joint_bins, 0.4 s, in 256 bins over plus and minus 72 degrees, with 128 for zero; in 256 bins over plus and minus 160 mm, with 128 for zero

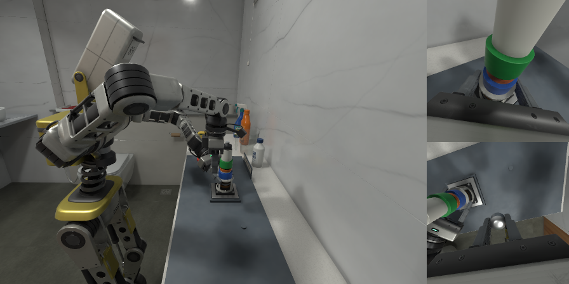R joints 129 23 -126 91 -54 74 53, 462 -116 208, 0 0 -100, -3 -100 0, 31. L joints 75 39 -95 109 -156 31 58, 519 5 98, 62 -62 -48, -71 -70 -1, 71. Torso joints 476. Base. Camera 414 -752 539, 6 93 -35, 100 -5 4

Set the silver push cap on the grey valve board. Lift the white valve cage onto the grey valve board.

116 134 127 137 112 118 163 47 128 128 128 128 128 128 128 139 128 128 128 128
